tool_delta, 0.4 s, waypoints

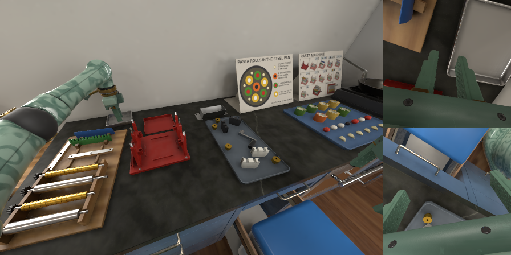R 405 281 144, 0 100 1, -45 1 -89, 110. L -353 358 516, 1 100 -2, -36 2 93, 24. Base. Head 12 39. Camera 1338, 0 63 77, 100 0 0

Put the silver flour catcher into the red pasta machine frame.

R500500500500500500500 L499508504498500499500 B500500500
